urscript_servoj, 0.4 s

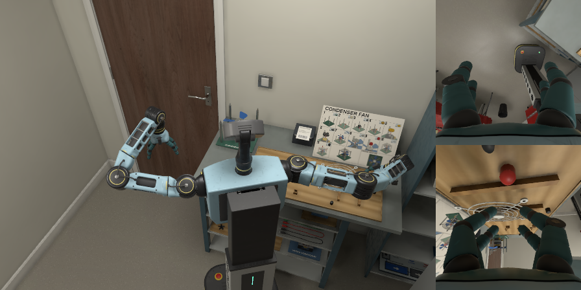R joints 94 124 -104 63 -55 94 -25, 139 -651 101, 35 46 -81, -79 61 0, 35, tips 19 -26 131, 19 26 131, -19 26 131, -19 -26 131. L joints 126 80 -92 121 -66 115 -44, 338 321 314, 0 0 -100, 0 -100 0, 112, tips 19 66 131, 19 -66 131, -19 -66 131, -19 66 131. Torso joints 733. Base. Camera -872 235 1457, 72 -11 -69, -18 -98 -4
servoj([1.6388, 2.1692, -1.8145, 1.1079, -0.9534, 1.6491, -0.4348]) # right
rq_move(174) # right
set_thumb([0.019, -0.026, 0.131]) # right
set_index([0.019, 0.026, 0.131]) # right
set_middle([-0.019, 0.026, 0.131]) # right
set_ring([-0.019, -0.026, 0.131]) # right
servoj([2.1956, 1.3911, -1.5974, 2.1086, -1.1453, 2.0061, -0.7593]) # left
rq_move(0) # left
set_thumb([0.019, 0.066, 0.131]) # left
set_index([0.019, -0.066, 0.131]) # left
set_middle([-0.019, -0.066, 0.131]) # left
set_ring([-0.019, 0.066, 0.131]) # left
set_torso([0.733])
set_base([0.000, 0.000, 0.0000])

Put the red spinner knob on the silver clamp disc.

servoj([1.6909, 2.1244, -1.9398, 1.0091, -0.9423, 1.6042, -0.5198]) # right
rq_move(173) # right
set_base([0.000, 0.000, 0.0001])
